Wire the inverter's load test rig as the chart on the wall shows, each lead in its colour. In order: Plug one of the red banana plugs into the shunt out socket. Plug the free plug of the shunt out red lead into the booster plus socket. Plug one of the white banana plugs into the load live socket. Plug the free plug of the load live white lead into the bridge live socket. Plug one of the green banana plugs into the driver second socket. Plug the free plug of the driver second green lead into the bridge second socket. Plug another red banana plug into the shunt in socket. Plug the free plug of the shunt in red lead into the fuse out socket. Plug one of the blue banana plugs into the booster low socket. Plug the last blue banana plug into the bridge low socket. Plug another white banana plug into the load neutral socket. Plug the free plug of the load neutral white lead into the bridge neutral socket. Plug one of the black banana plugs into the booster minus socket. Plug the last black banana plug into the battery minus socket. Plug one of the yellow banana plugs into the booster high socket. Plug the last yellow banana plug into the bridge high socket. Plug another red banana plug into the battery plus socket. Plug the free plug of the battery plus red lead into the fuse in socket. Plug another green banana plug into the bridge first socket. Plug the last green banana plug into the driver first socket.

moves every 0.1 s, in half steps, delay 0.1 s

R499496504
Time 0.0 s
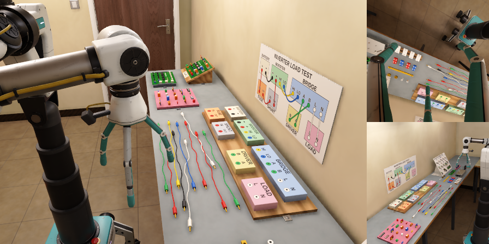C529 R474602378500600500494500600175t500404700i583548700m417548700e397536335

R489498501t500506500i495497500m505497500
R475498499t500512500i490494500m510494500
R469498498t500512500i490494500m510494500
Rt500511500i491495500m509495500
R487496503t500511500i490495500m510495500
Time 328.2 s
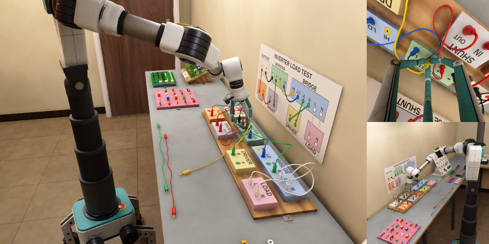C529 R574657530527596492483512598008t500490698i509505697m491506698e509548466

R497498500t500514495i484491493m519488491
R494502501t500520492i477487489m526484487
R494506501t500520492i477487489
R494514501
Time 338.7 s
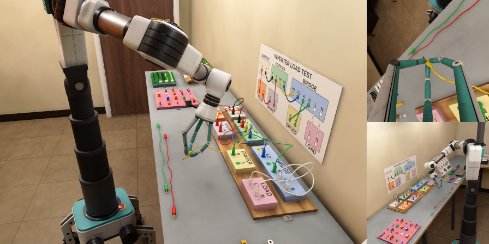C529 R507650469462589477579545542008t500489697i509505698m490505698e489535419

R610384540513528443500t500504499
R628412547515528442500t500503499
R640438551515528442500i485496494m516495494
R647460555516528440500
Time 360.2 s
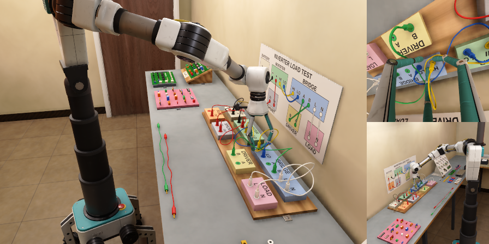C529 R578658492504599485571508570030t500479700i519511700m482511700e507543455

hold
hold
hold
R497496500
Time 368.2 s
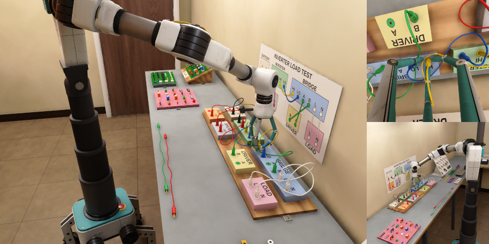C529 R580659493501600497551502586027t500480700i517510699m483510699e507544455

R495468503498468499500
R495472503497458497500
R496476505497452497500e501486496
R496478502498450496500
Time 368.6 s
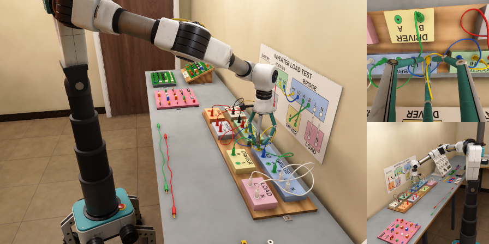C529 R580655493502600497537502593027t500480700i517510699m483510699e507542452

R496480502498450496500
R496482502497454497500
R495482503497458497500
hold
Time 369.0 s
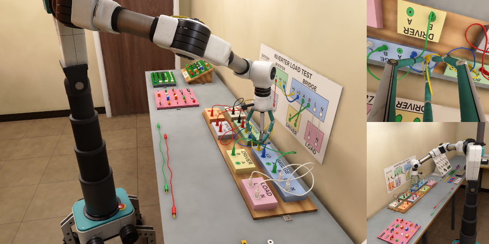C529 R580653494505600497512503599027t500480700i517510699m483510699e507539450

R496490502498484499500
hold
hold
hold
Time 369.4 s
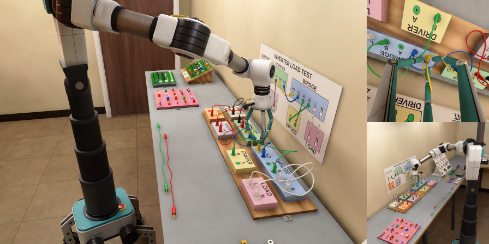C529 R580652494506600496502504600027t500480700i517510699m483510699e506539449

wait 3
R497506500
R498514499
R497518497
R498516499
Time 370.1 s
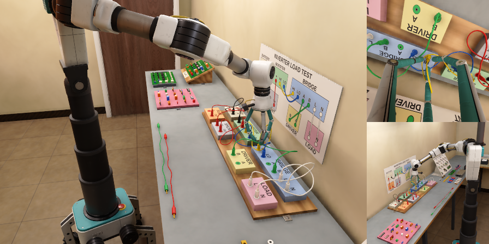C529 R580653493506600496502504600027t500480700i517510699m483510699e507539450

R497508500
hold
hold
hold
hold
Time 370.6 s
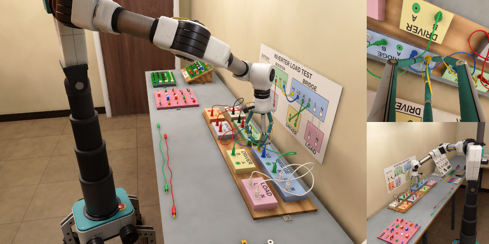C529 R580655493506600496502504600027t500480700i517510699m483510699e507541450

hold
R496498502
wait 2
Rt500506499i496498500m504498500
hold
Rt500506500i496498500m504498500
Rt500504500i496498500m504497500
Rt500504500i496498500m504498500
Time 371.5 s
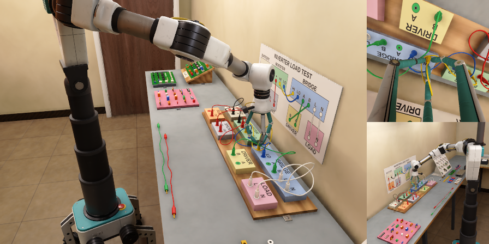C529 R580655493506600496502504600017t500486699i513508699m487508699e507541450

Rt500505500i496498500m504498500
Rt500504500i496498500m504498500
Rt500504500i497498500m504498500
Rt500499500i497497500m504497500
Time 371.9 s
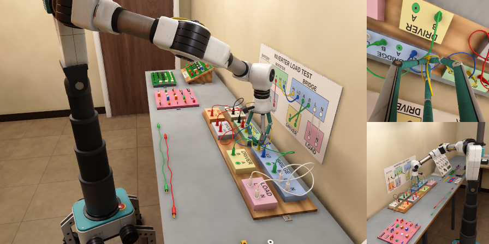C529 R580655493506600496502504600007t500491700i509506699m491505699e507541450

Ri501500500m504497500
Rt500505498i495497498m505497498
Rt500513496i487493494m513493494
Rt500514495i485491494m514492493
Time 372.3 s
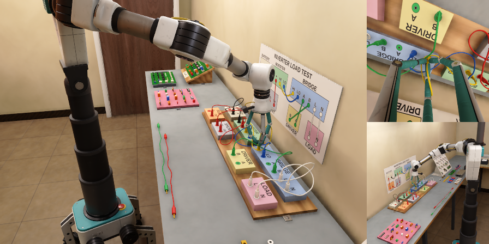C529 R581655494506600496502504600005t500491700i508505699m493503700e507541451

hold
Ri486491494
Rm514492493
Rt500512495i485491493
Rt500513495m515491493
Ri484490493
hold
Rt500514495m516490492
Ri483490492
Ri483489492m517490492
Ri482489492
Rt500515494
Ri481489491m518489491
Ri481488491
Rt500516494m519489491
R496498502i480488490m519489490
R496502502
R496506502
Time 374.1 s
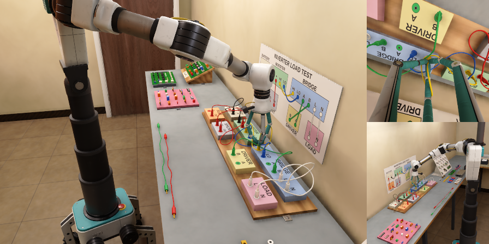C529 R580655493506600496502504600002t500493699i507505699m494504699e507541451

R496510502
R496514502
R496518502
R494520501
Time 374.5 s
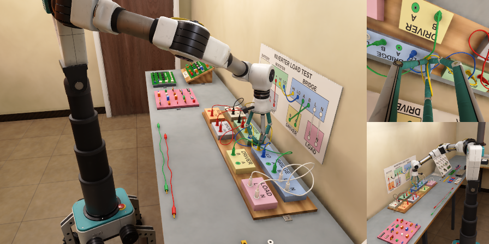C529 R580655494506600496502503600002t500493699i507504698m494503699e507541451

R494522501
hold
hold
R494524501
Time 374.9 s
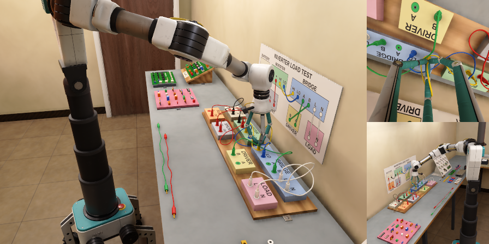C529 R580655494507600497502503600002t500493699i507504698m494503698e507542451

R494526501
R494528501
hold
hold
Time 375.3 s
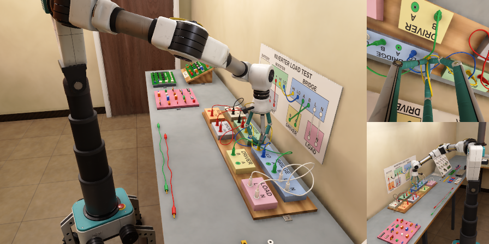C529 R581655494507600496502503600002t500492699i507504698m494503698e507542452

hold
R496530499
R496532499
hold
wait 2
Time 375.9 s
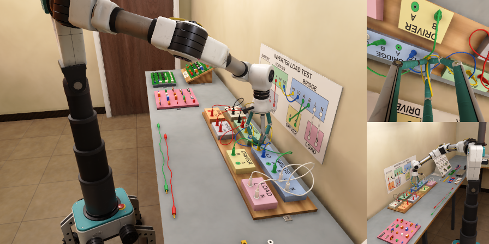C529 R581656494507600497502503600002t500492699i507504697m494503698e507542452

R493518499t500515494i482490493m516491493
R493506499t500504498i493497498m506497498
R494498501t500493500i505503501m493504501
R494492501t500489501i510506502m489507502
Rt500488502i512507503m488508502
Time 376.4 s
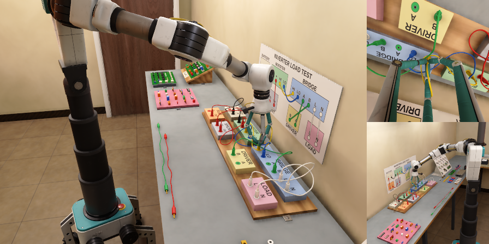C529 R580656494506600496502503600003t500491698i507504697m493503698e507542451

Rt500492501
R494488501t500498500i502501500m498501500
Rt500501500
hold
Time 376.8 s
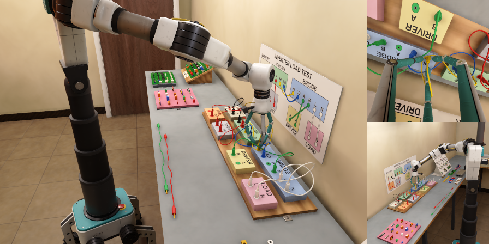C529 R580655494506600496502504600029t500479700i518510700m482510700e506541450

Rt500501500i499500500
hold
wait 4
R497484500e503490503
R497468500
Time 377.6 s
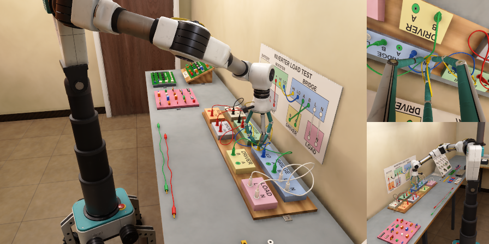C529 R580655494506600496502504600026t500481700i517510699m483510700e506541450

R497444500
R496428502
R496422502
R496422502
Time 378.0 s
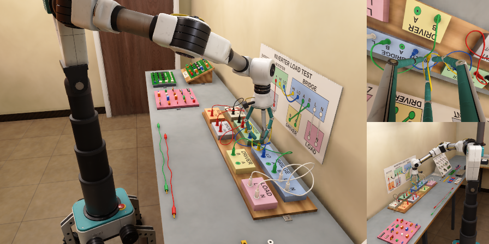C529 R580650493506600496502504600026t500481700i517510699m483510700e506537448

R497434500
R496446502
R496466502
hold
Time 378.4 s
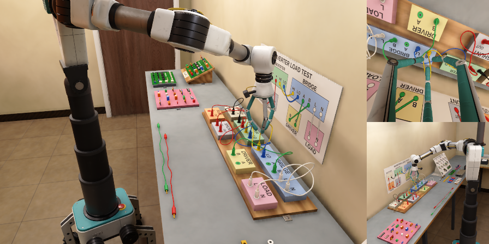C529 R580638494506600496502504600026t500481700i517510699m483510700e506533445

hold
hold
hold
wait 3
R490474497
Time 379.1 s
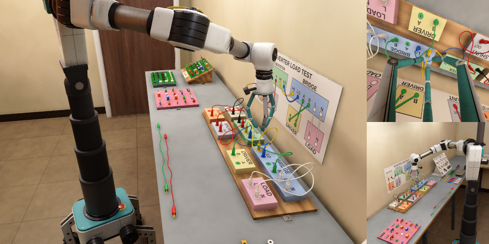C529 R580636494506600496502504600026t500481700i517510699m483510700e506532444

R481452489
R456432468e475466440
R428430445
R399444424499498502500
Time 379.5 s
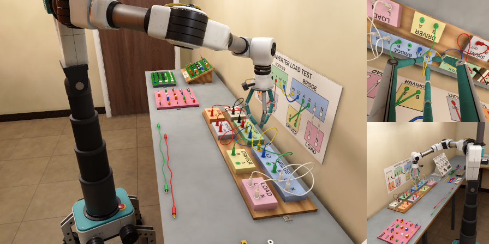C529 R577630491506600496502504600026t500481700i517510699m483510700e504530440

R377462408496498502500
R367480400493496502500
R361490398493496502500
R360500396492496504500
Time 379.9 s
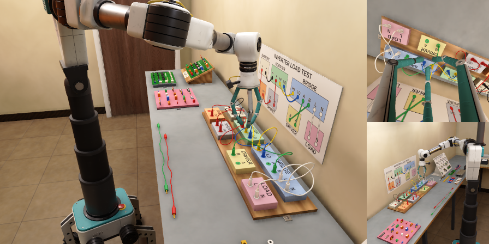C529 R559624477506600494501506600026t500481700i517510699m483510700e493526422

R360508396490496502500
R362520398489496504500
R363530399487494503500
R366542401487494503500
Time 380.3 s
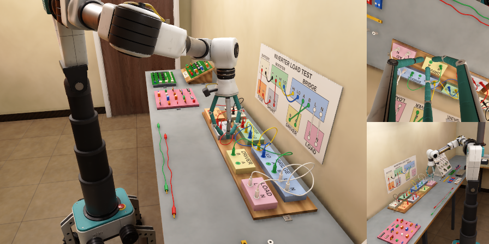C529 R538626460506599489499511599026t500481700i517510699m483510700e476525406

R368552403486494504500
R368560405486494504500
R371566408485492503500
R378578412483492504500
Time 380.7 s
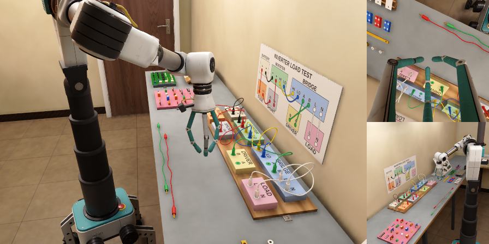C529 R520633446505599483495517598026t500481700i517510699m483510700e461523396

R388590419482492503500
R406596432483492504500
R423596446485492503500
R442586460
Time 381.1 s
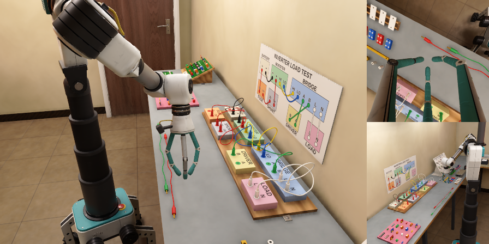C529 R501648431504596474490527596026t500481700i517510699m483510700e455521393

R458574473492496501500
R470558480
R476546488
R484532492
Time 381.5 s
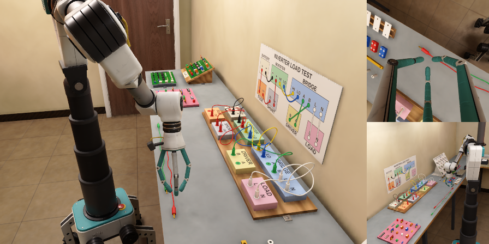C529 R495660426504595470488531594026t500481700i517510699m483510700e459523395

R487524494
hold
R494506498
hold
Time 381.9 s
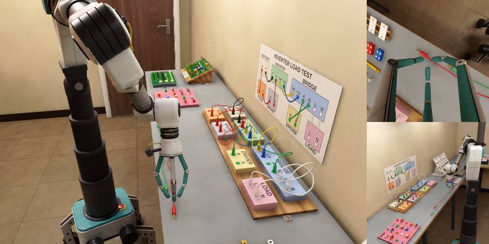C529 R493664425504595469488531594026t500481700i517510699m483510700e461525396

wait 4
R500498503
hold
hold
hold
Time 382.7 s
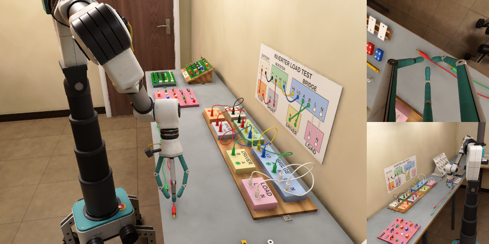C529 R493664425504595469488531594026t500481700i517510699m483510700e461525396

hold
Rt500503499i497498499m503498499
Rt500510497i488493496m513493496
Rt500503499i496497499m504498499
Rt500510497i488493496m512493496
Rt500495502i507504503m494504503
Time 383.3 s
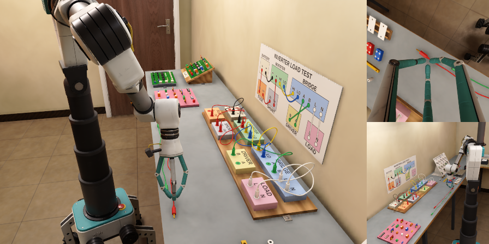C529 R493664425504595469488531594011t500487698i510506697m490506697e461525396

Rt500495502
Ri509505503
hold
hold
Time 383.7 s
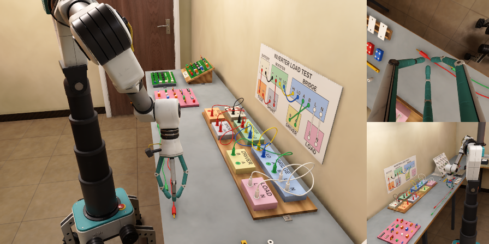C529 R493664425504595469488531594021t500483699i515508700m486508700e461525396

R498502493500502500500
R498508483500504500500
R497516472500508500500
R497520469500510500500
R496522473
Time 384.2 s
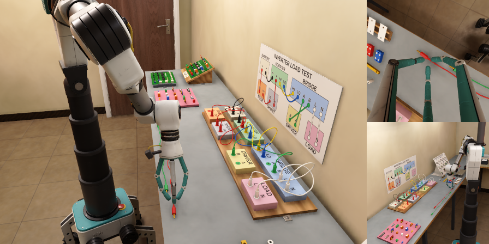C529 R493665423503595469490531595022t500483700i515509700m485509700e461525396

R497520482500506500500
R499518489
R498516496
R497514497
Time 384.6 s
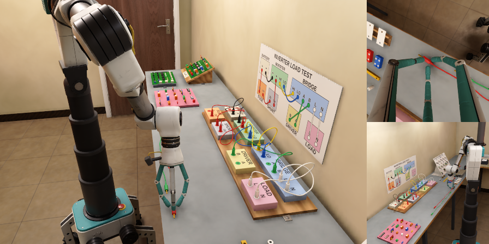C529 R493669420502595470493531595022t500483700i515509700m485509700e462526397

R497512497
R498508493
R499506486
R499506486
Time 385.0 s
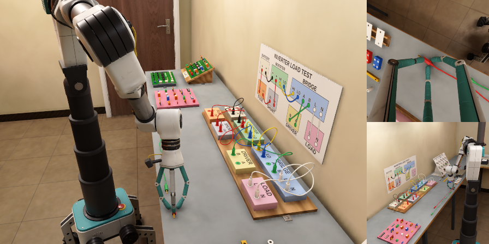C529 R493671419502595469494531595022t500482699i515509700m485509700e463527397

hold
Rm499500500
hold
Rt500498501m498500500
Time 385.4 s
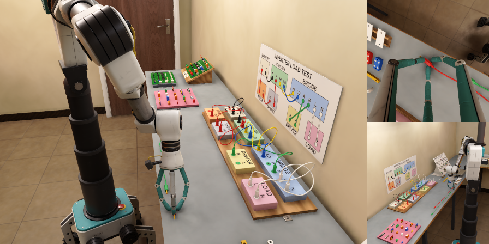C529 R493671418502595469493531595021t500484699i515509699m486509699e462526397

hold
R497504497498500499500i498499500m502499500
R497506497486500498500i496498500m504498500
R497510497473500498500
R497510500464500499500i496498500m504498500
R498510499463500498500i496498500m499501500
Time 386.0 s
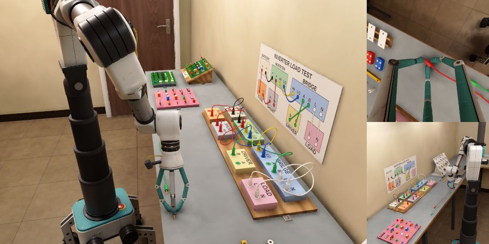C529 R493671417502594466494534594017t500484699i512507699m487507699e464528398

R500510497473500498500t500504499i497499499m503499499
R498508496483500499500t500510496i491497497m509497497
Rt500511496i491498497m511496497
Rt500511497i489496497m512496497
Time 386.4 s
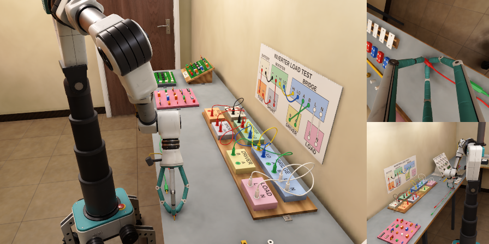C529 R493672416503587450494550586013t500484699i510504698m489504698e471534403

R497498497i487495496m513495496
R497492497t500510497i486495495m514494495
R497484497t500511496i484494494m516493494
R498472499t500511496i483492493m517491493
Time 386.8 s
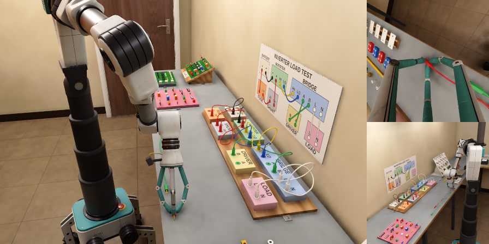C529 R493671416503586449494551586011t500487698i509505698m490505698e472535403

R499460502t500510497i481491492m519490492
R499452502t500510497i479490491m521490491
R496462502t500511497i478490491m522490491
Rt500512496i477490490m524490490
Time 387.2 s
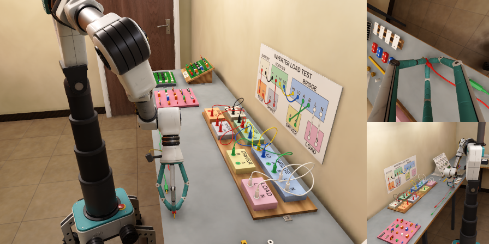C529 R494667416503586449494551586008t500489697i509504698m490504698e469532401

Rt500513496i476489489m525489489
R499494502t500513495i475489488
hold
hold
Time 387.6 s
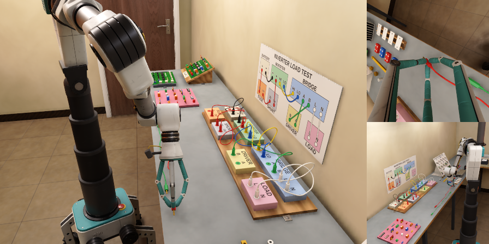C529 R493664416503586449494551586007t500490697i509504698m490505698e468530400

R501472508t500510497i477491490m523491491
R504444517t500508497i480493491m520493492
R508406530501502498500t500506498i482494492m519494493
R514378543503504497500t500505499i483495494m518495494
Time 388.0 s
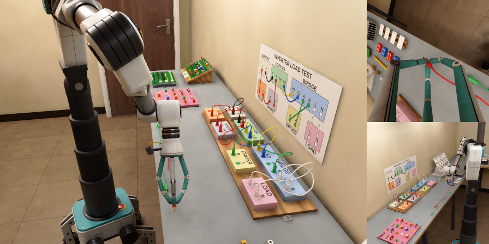C529 R494660417503586449494551586008t500490697i509505698m490505698e467529399

R523366566504508495500t500504499i484496494m517496494
R534370591508510494500m516496494
R543396617509514492500t500503499i485496494
R552422637512518489500m515496494
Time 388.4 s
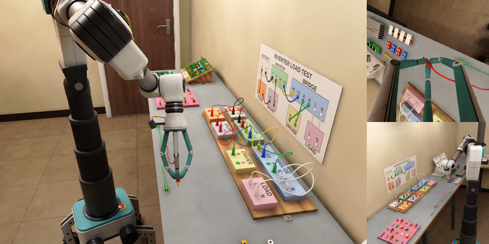C529 R498640427504587452499548587009t500490697i509505698m490506698e461524396

R559448651515520489500t500502500m515496495
R561464658515522489500
R561474661516524487500i484496494
R560476662517524486500t500502499m516496494e594528578
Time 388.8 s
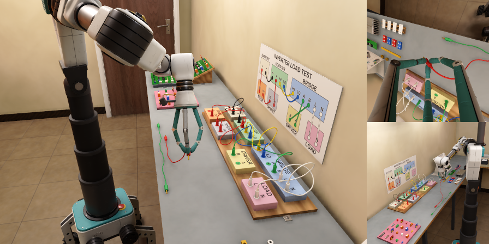C529 R507632450504591458511542590009t500489698i509505698m490506698e471528402

R560476662518526484500
R560476662520526485500i484497494
R559478661521528484500t500501500
R559480661523528482500
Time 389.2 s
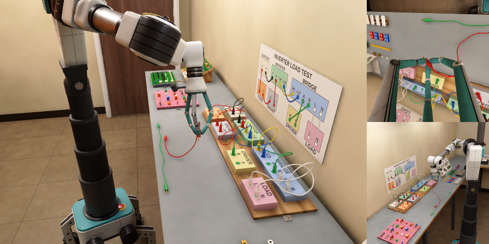C529 R517629476506594466527532591009t500489698i509505698m490506698e486533416

R559480661524530481500e565516591
R559482661524532481500
R559486661525534479500
R559488661528534479500m516497494
